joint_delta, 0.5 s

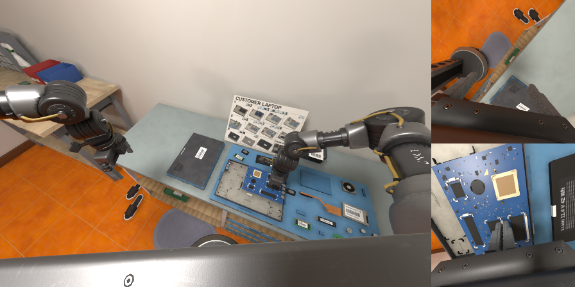R joints 80 40 -123 106 -53 -18 -93, 421 -307 881, 0 0 -100, 91 -42 0, 3. L joints 106 51 -115 121 -74 2 68, 440 339 1090, 0 0 -100, 100 0 0, 110. Torso joints 893. Base. Camera 126 -10 1583, 62 -3 -78, -5 -100 0

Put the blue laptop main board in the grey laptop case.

R481494499477516497484497 B500500500
